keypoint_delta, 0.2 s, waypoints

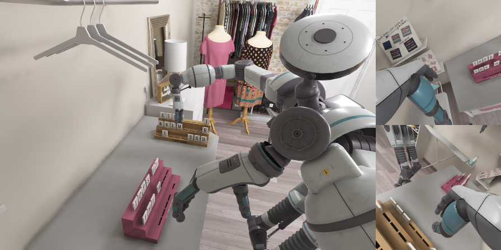R -30 688 1264, -1 99 11, 9 11 -99, 24, tips 21 36 153, 29 80 155, 6 80 154. L 75 398 318, 1 100 1, 100 -1 -2, 119, tips 21 14 152, 30 -130 154, 6 -130 154. Base. Camera 894, 2 50 87, 100 -5 0

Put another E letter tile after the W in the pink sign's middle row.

R507500563511499503497500503t500500500i500500500m500500500 L500500500500500500500500500t500500500 B500500500
